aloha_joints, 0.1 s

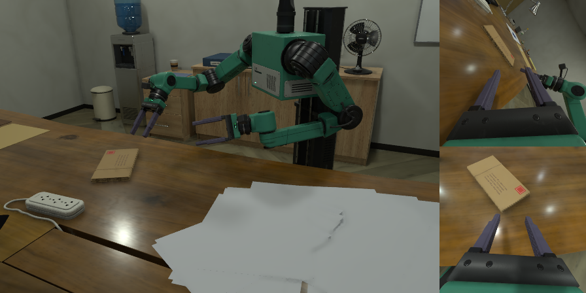R joints 38 36 -35 87 -122 57 -10, 587 -81 53, 57 43 -69, 57 -82 -4, 56. L joints -46 0 -6 130 -109 13 -15, 412 90 84, 95 -28 -15, 0 -48 88, 56. Torso joints 672. Camera 690 1149 485, -29 -88 -38, -95 33 -2
[-0.797, -0.006, -0.106, 2.265, -1.900, 0.218, -0.257, 0.70, 0.663, 0.635, -0.606, 1.521, -2.126, 0.991, -0.171, 0.70, 0.672]

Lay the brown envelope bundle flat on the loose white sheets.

[-0.730, 0.253, -0.413, 2.188, -1.824, -0.207, -0.187, 0.70, 0.815, 0.438, -0.688, 1.336, -2.297, 1.045, -0.054, 0.70, 0.671]
